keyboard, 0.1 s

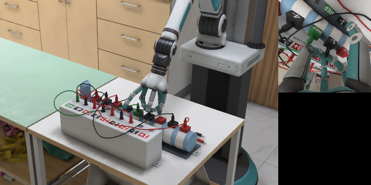R 41 890 1542, -26 90 -36, 59 -15 -80, 0, tips 0 -6 133, 89 -29 145, 5 5 135, -6 5 134, -89 -29 145. Base. Camera 1006, 1 46 89, 100 -1 0

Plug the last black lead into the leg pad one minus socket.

> r3 thumb 0 3 -2 index 2 0 0 middle -2 -2 -3 ring 2 -2 -3 little -1 -1 -1
